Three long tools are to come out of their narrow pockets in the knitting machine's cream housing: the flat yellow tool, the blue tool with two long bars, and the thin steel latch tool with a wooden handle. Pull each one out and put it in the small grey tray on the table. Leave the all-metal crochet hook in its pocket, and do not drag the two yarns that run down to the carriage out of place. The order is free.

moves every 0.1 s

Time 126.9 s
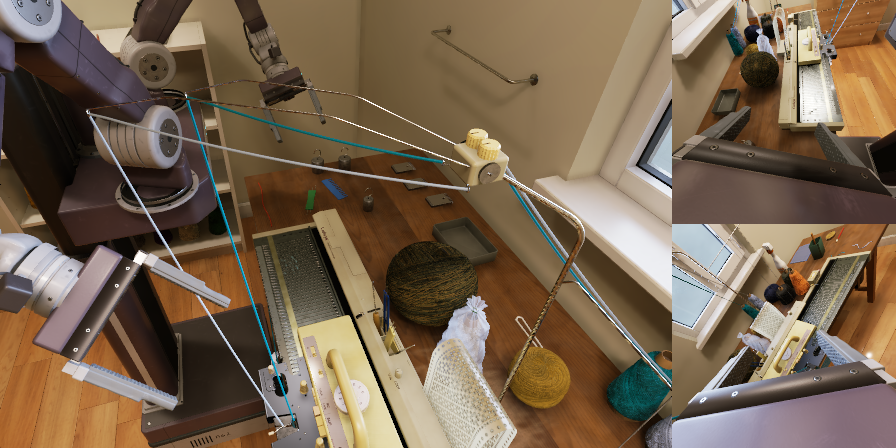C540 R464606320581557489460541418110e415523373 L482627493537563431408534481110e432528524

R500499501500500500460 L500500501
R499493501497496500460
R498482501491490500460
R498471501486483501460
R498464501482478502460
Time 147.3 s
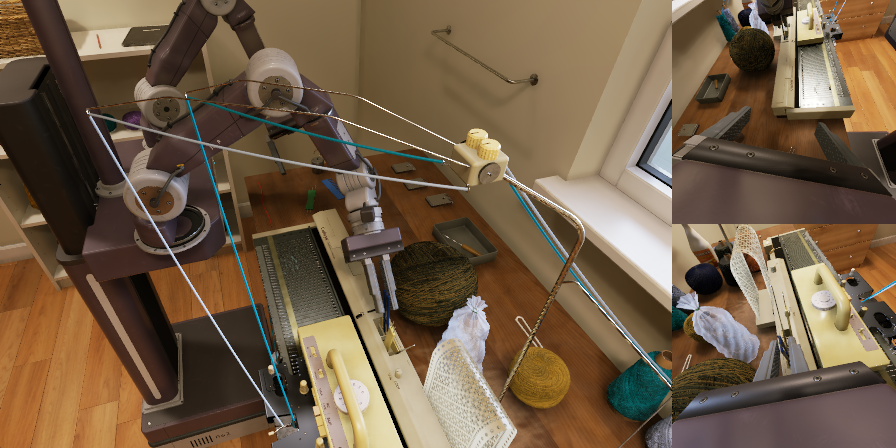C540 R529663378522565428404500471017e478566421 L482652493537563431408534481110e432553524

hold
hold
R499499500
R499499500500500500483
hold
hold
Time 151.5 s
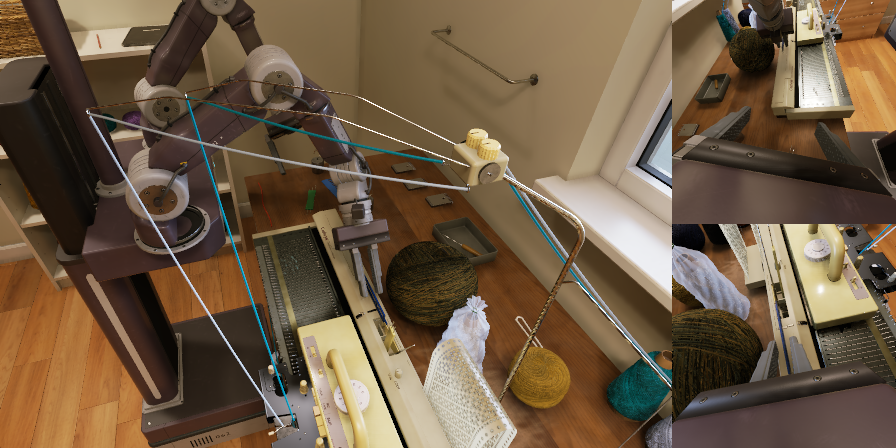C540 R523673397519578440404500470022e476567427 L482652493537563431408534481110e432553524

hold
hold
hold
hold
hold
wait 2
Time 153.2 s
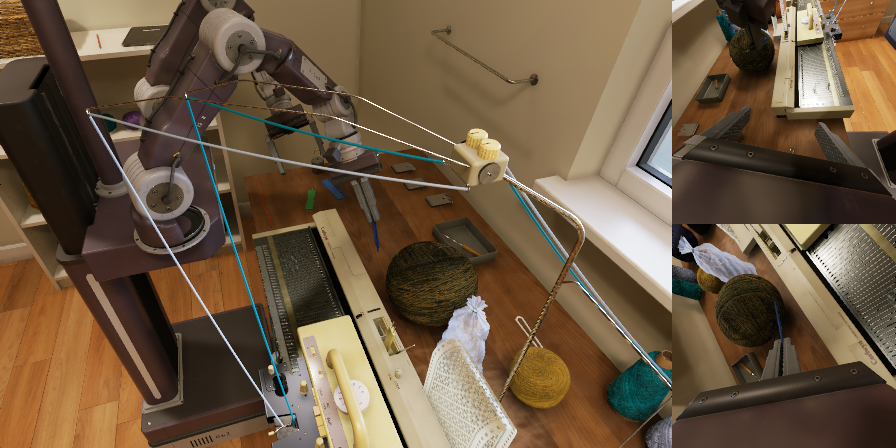C540 R527653440536587467409540507003e460554434 L482652493537563431408534481110e432553524

R530495558514496494500
R541500551510488496500
R551508539504481497500
R557514527499477497500
R560520515496474495500
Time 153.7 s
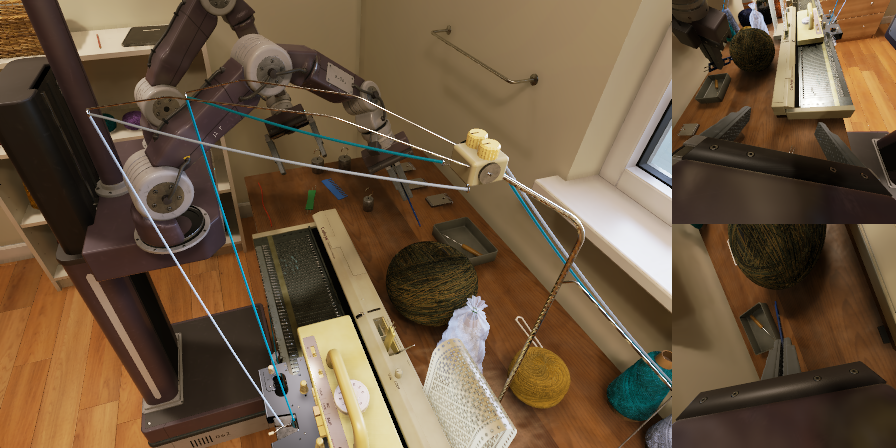C540 R552656462546588487412544485003e470566440 L482652493537563431408534481110e432553524

R560525506493473494500
R560528499491473492500
R558529494491475491500
R551528491492478490500
R543526490493482490500
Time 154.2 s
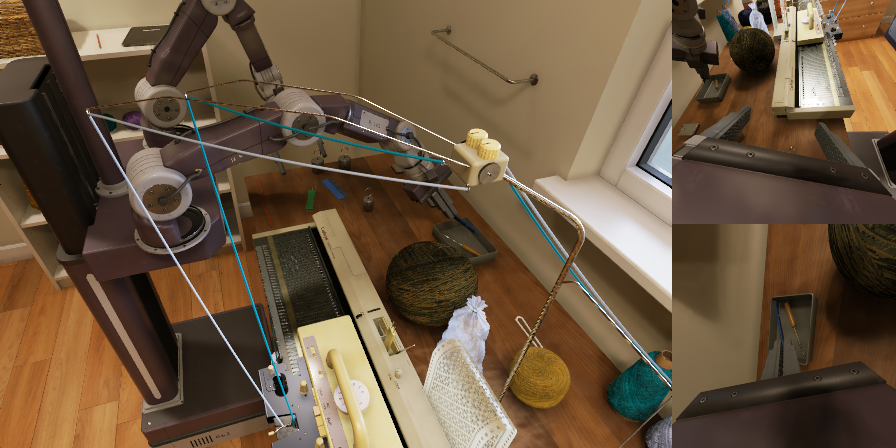C540 R581671460560580497434548443003e484590439 L482652493537563431408534481110e432553524

R530522492495488491500
R518517495497494494500
R508510497498497497500
R502504498
hold
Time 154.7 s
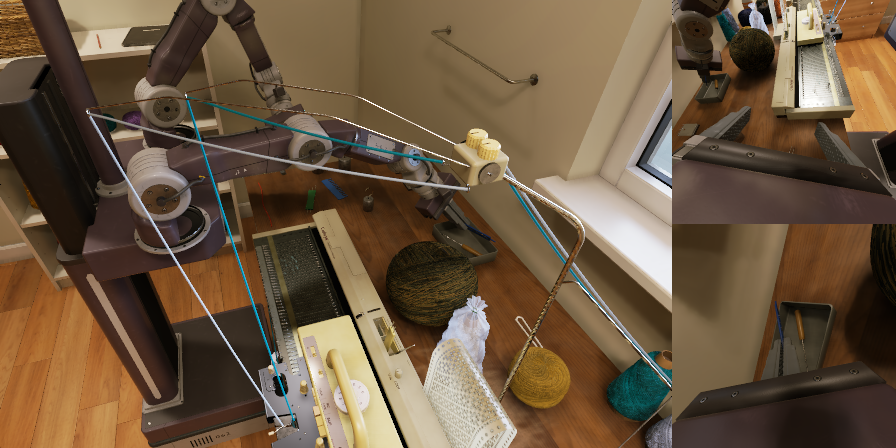C540 R588677458566575499442550435003e488603437 L482652493537563431408534481110e432553524

hold
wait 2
R499507500500499501500
R500514501
R500518501500499501500
R500518501500499501500
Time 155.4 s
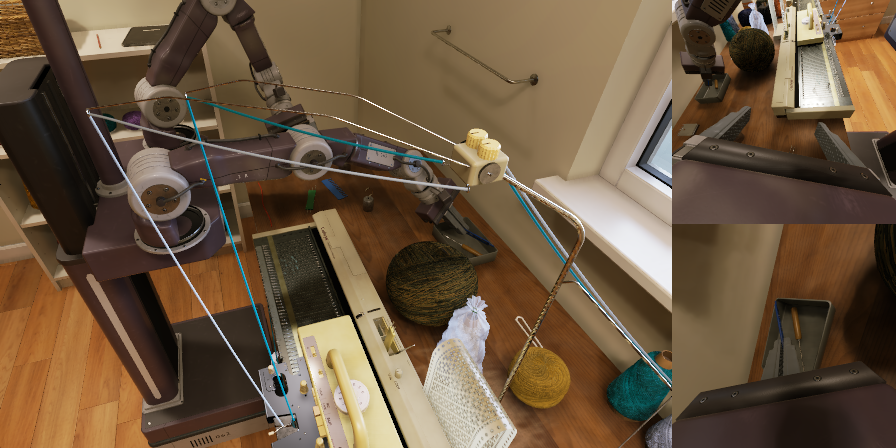C540 R588683459565576500442549435003e488610436 L482652493537563431408534481110e432553524

R500516500
R499512499
R499506499
hold
hold
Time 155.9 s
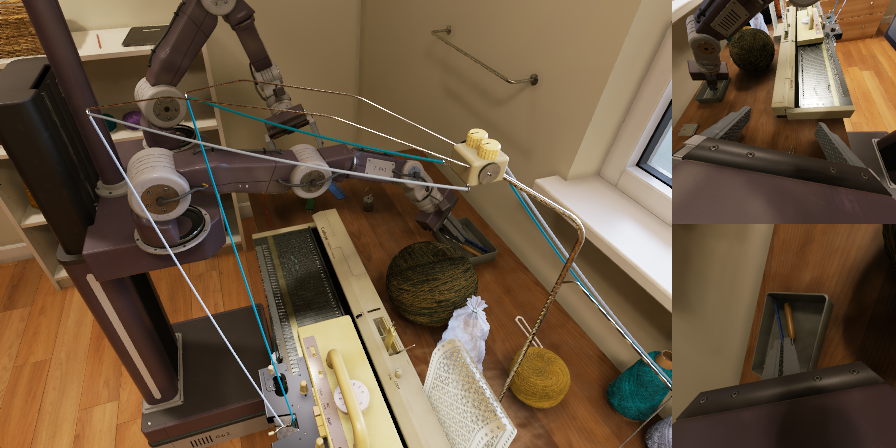C540 R588689459564577500442549434003e487620436 L482652493537563431408534481110e432553524

hold
R498499499500500500514
hold
hold
hold
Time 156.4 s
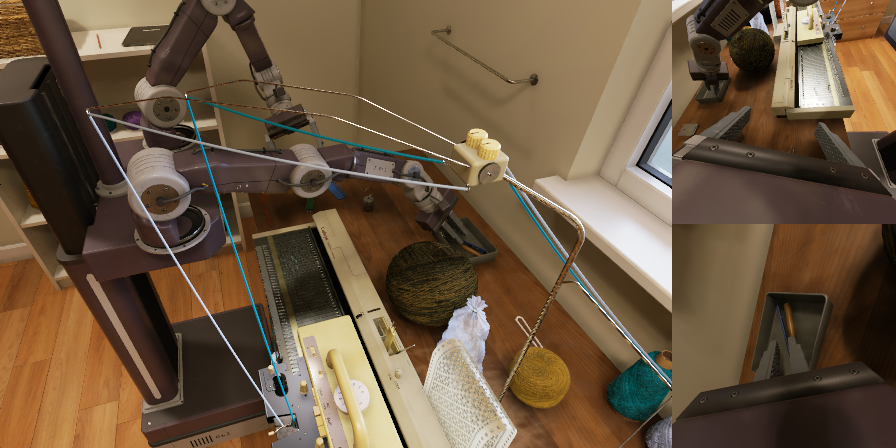C540 R588689459564577500442548434017e487619436 L482652493537563431408534481110e432553524

hold
hold
R494490497
R489481496
R482471492499500500500
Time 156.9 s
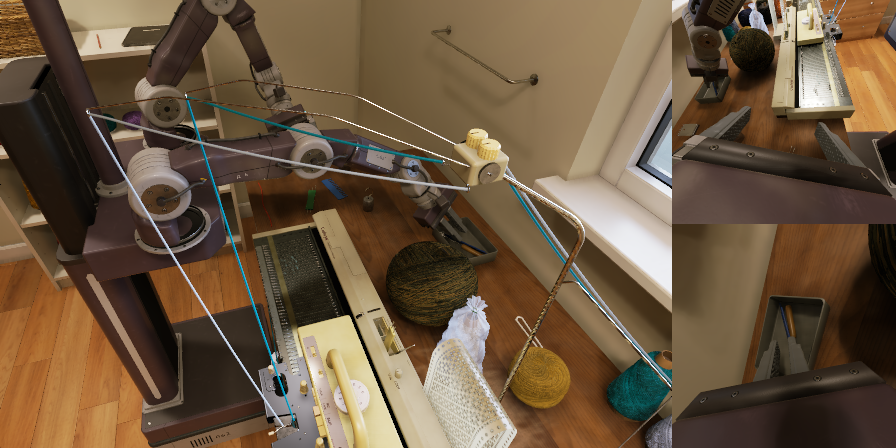C540 R586684458564576500443549434017e488607436 L482652493537563431408534481110e432553524

R475463487498501501500
R471456476496505503500
R471454465492508504500
R471457456490510504500
R470460451489512504500
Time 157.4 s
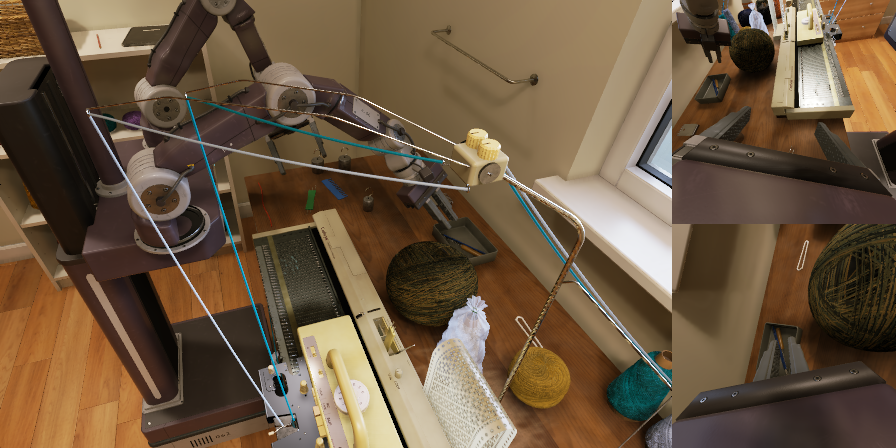C540 R571661442560578485434539436017e481576433 L482652493537563431408534481110e432553524

R469464448489512504500
R468468446490511505500
R466475443491511505500
R465482441492511504500
R465489440492511505500
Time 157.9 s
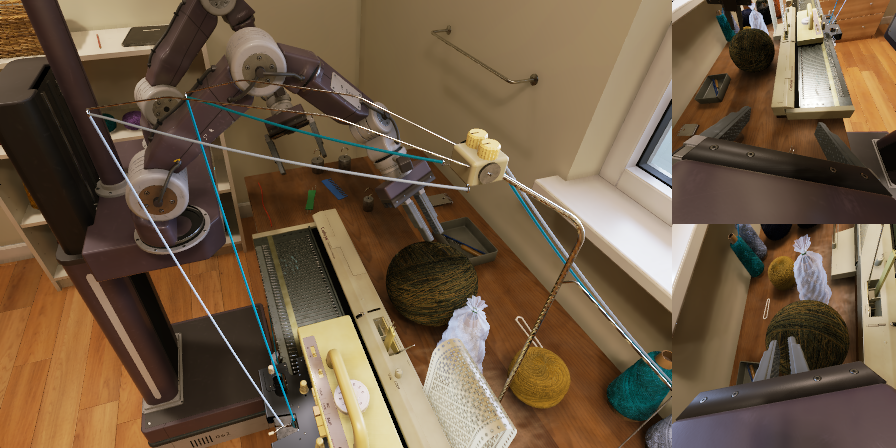C540 R554647413550578462420525445017e470559425 L482652493537563431408534481110e432553524

R464496440492511506500
R462503441493512506500
R461509441493512506500
R462512443492513507500
R463515445491513508500
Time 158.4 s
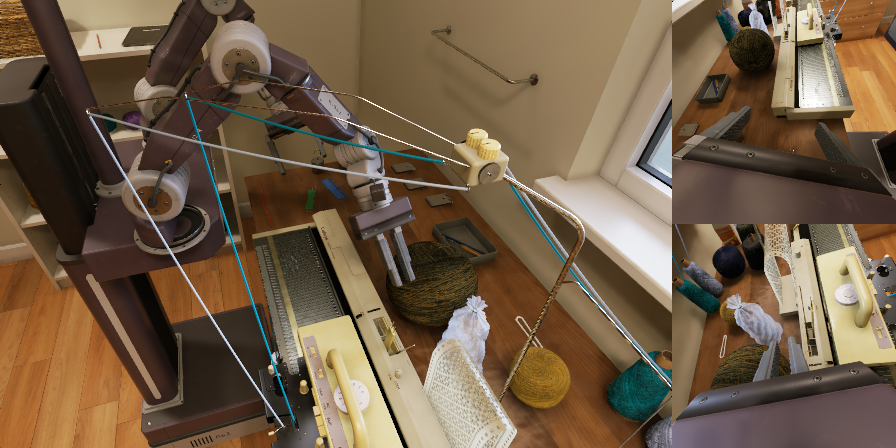C540 R536650385534577446409511459017e467554416 L482652493537563431408534481110e432553524

R470517453492511507500
R480519462494509506500
R490519471496506504500
R498519478
R503518483
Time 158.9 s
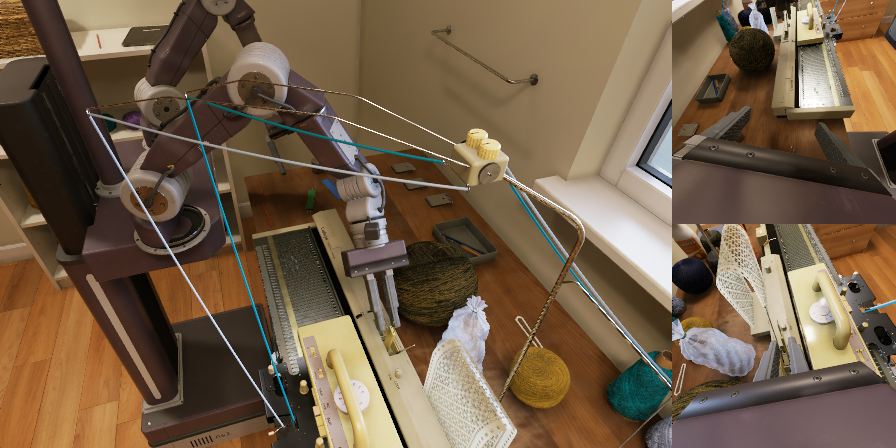C540 R528661366520574436404500471017e474560410 L482652493537563431408534481110e432553524

R504516485
R502511489
hold
hold
hold
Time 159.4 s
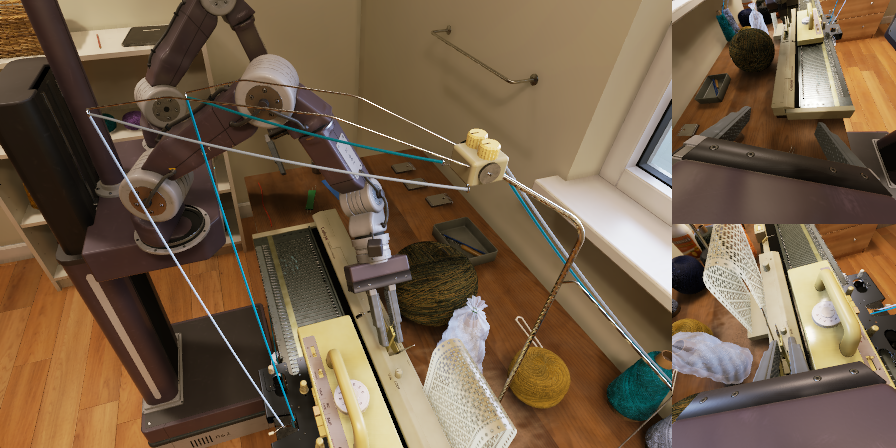C540 R529665362520574435404500471017e477564408 L482652493537563431408534481110e432553524

hold
hold
R500499501
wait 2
R499499500500500500483
hold
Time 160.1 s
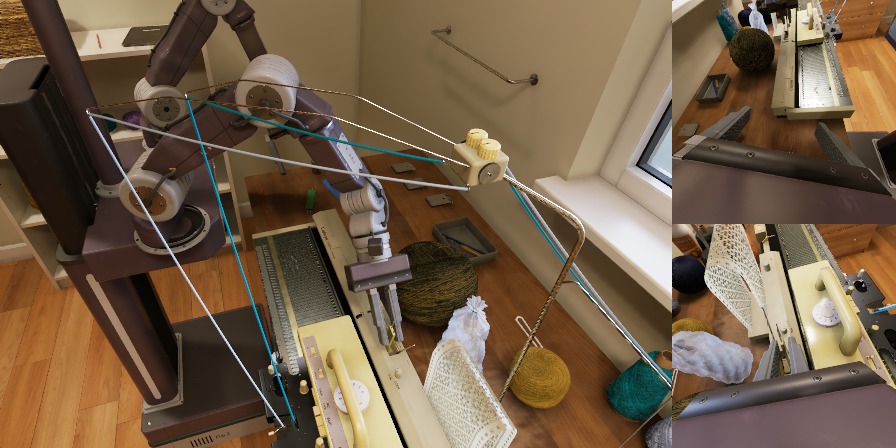C540 R529665362520574435404500471017e477564408 L482652493537563431408534481110e432553524

hold
hold
hold
hold
R500489498
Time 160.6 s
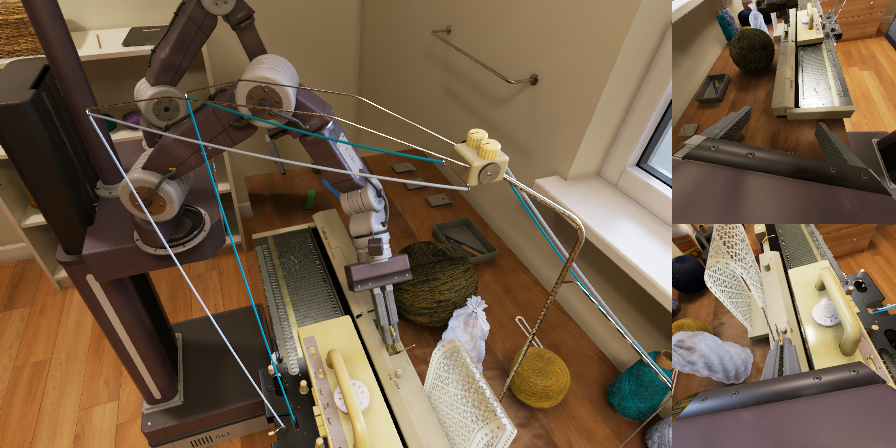C540 R529665362520574435404500471003e477564408 L482652493537563431408534481110e432553524

R500477495
R501470494
R501468495500501499500
R501468499501503496500
R500470504503507491500
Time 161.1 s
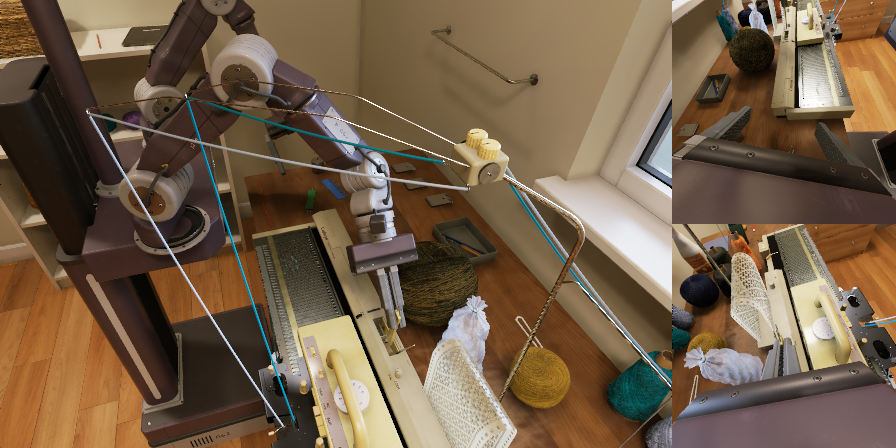C540 R530649361521574436404504474003e470556407 L482652493537563431408534481110e432553524

R500475512507513485500
R501479519510518480500
R504482523511521478500
R506484524512521478500
R508487525513521478500
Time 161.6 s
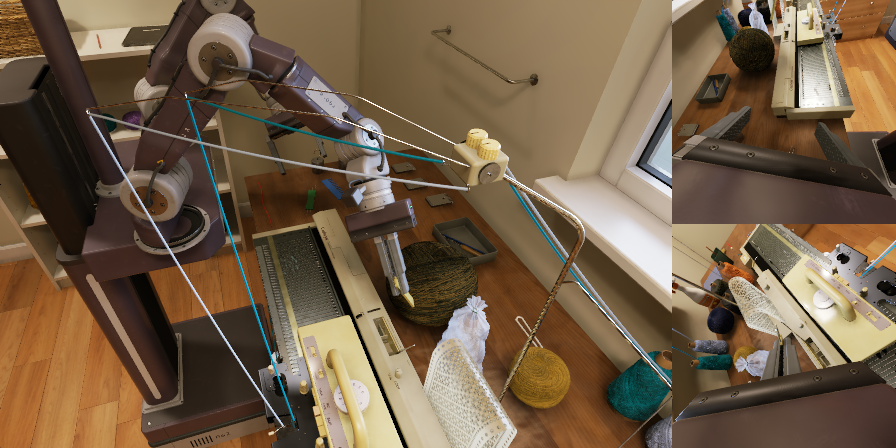C540 R532639371528576442410542512003e462550410 L482652493537563431408534481110e432553524

R510489526514522479500
R514491527515522480500
R517493529516522480500
R519496532517522481500
R522500535518522482500
